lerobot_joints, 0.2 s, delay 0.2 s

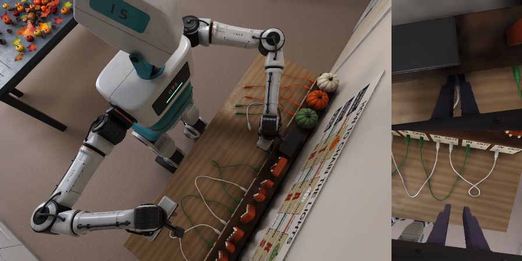R joints 126 80 -113 119 100 -95 39, 369 -371 232, 6 0 -100, 0 -100 0, 26. L joints 90 26 -111 87 78 -63 67, 546 123 39, 23 0 -97, 0 -100 0, 12. Torso joints 383. Base. Camera 494 -248 1123, -25 22 -94, 82 57 -9
{"right_j1.pos": 126.1, "right_j2.pos": 80.0, "right_j3.pos": -113.0, "right_j4.pos": 119.5, "right_j5.pos": 99.6, "right_j6.pos": -95.4, "right_j7.pos": 39.0, "right_grip.pos": 20, "left_j1.pos": 89.6, "left_j2.pos": 25.8, "left_j3.pos": -110.9, "left_j4.pos": 87.4, "left_j5.pos": 77.7, "left_j6.pos": -63.3, "left_j7.pos": 66.7, "left_grip.pos": 9, "t1.pos": 382.7, "forward.pos": 0.0, "left.pos": 0.0, "turn_left.pos": 0.0}

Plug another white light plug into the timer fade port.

{"right_j1.pos": 125.8, "right_j2.pos": 79.7, "right_j3.pos": -113.2, "right_j4.pos": 119.2, "right_j5.pos": 99.4, "right_j6.pos": -95.0, "right_j7.pos": 38.9, "right_grip.pos": 20, "left_j1.pos": 90.1, "left_j2.pos": 26.4, "left_j3.pos": -113.5, "left_j4.pos": 90.8, "left_j5.pos": 69.9, "left_j6.pos": -59.9, "left_j7.pos": 73.3, "left_grip.pos": 0, "t1.pos": 384.2, "forward.pos": 0.2, "left.pos": 0.0, "turn_left.pos": 0.0}
